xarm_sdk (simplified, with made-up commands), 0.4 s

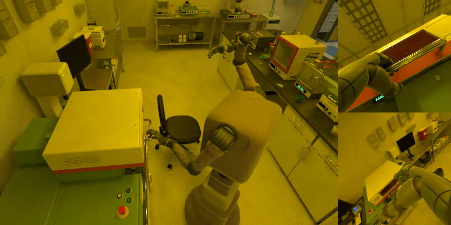R 293 -86 1712, -4 91 -42, 97 -7 -23, 83, tips 17 -11 104, 26 92 107, 7 92 107. L 556 291 1134, 86 47 -19, -13 -16 -98, 33, tips 17 -18 106, 26 -67 107, 7 -66 107. Camera -179 980 2215, 47 -60 -65, -78 -63 1
right.set_servo_cartesian([292.7, -85.8, 1711.8, -151.2, -61.4, 60.3])
right.set_gripper_position(850)
right.move_thumb(16.7, -10.8, 104.2)
right.move_index(26.3, 91.7, 106.6)
right.move_middle(7.2, 91.7, 106.6)
left.set_servo_cartesian([556.4, 290.9, 1134.0, -101.2, -4.1, -60.5])
left.set_gripper_position(335)
left.move_thumb(16.8, -18.4, 105.8)
left.move_index(26.3, -66.5, 107.1)
left.move_middle(7.2, -66.5, 107.1)

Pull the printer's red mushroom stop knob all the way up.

right.set_servo_cartesian([292.2, -85.9, 1711.9, -151.4, -61.5, 60.5])
left.set_servo_cartesian([519.5, 278.7, 1141.1, -102.9, -6.4, -56.9])
left.set_gripper_position(784)
left.move_thumb(16.8, 4.4, 105.8)
left.move_index(26.3, -86.8, 106.7)
left.move_middle(7.2, -86.1, 106.3)
